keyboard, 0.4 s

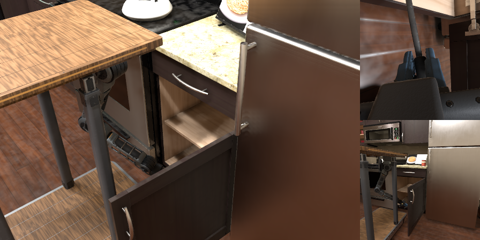R -27 1444 1371, 77 58 -25, 45 -79 -42, 19. Camera 1518, -2 59 81, 100 3 0

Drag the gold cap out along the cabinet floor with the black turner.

> a27 w33 x19
